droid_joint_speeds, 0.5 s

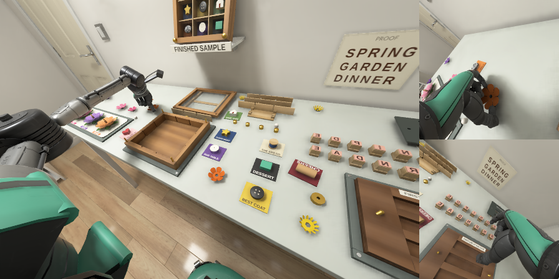R joints 125 73 -84 130 -101 85 -122, 481 -216 970, 0 0 -100, 100 -1 0, 57, tips 15 -2 124, 15 96 125, 6 43 74, -10 40 66, -22 39 59. L joints 98 76 -81 67 58 -67 57, 574 661 825, 1 -1 -100, -50 -87 0, 32, tips 16 -14 108, 16 -79 109, 6 -44 74, -10 -40 66, -21 -39 60. Torso joints 129. Base. Head 31 30. Camera 201 47 1166, 57 45 -69, 50 -86 -15

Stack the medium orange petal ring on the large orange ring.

[0.00, 0.00, 0.00, 0.00, 0.00, 0.00, 0.00, 0.40, 0.000, 0.000, 0.000, 0.000, 0.000, 0.000, 0.000, 0.000, 0.000, 0.000, 0.000, 0.000, 0.000, 0.000, 0.000, 0.00, 0.00, 0.00, 0.00, 0.00, 0.00, 0.00, 0.73, -0.001, -0.006, -0.001, 0.001, 0.008, -0.003, 0.000, 0.000, 0.000, 0.000, 0.000, 0.000, 0.000, 0.000, 0.000, 0.000, 0.000, 0.000, 0.000, 0.00, 0.00]
